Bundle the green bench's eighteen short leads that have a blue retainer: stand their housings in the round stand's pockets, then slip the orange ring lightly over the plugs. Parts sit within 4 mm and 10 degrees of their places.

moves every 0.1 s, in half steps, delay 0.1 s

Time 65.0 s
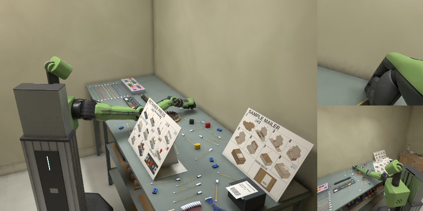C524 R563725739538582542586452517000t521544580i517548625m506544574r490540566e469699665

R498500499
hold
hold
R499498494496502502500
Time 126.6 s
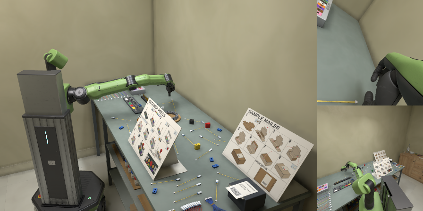C524 R525711776512598514517484597014t517527606i517567608m506544574r490540566e453663713

hold
hold
hold
R495520509500504503500
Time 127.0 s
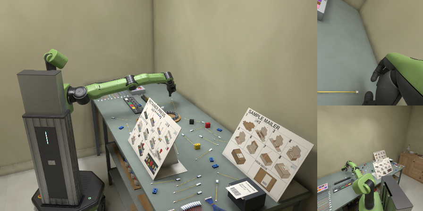C524 R526711773511599506521492597014t517527606i517567608m506544574r490540566e453664716

R492542516501508506500
R493558515499510504500
R494558510499510502500
R496550505499508502500
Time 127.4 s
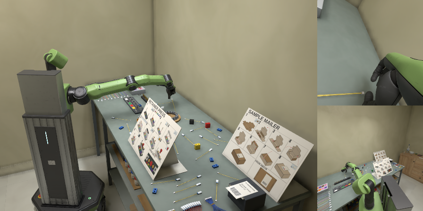C524 R524719775508600505526493596014t517527606i517567608m506544574r490540566e453665716

R499540502498506499500
R500528500498504499500
R500520500498502499500
R500514500498502499500
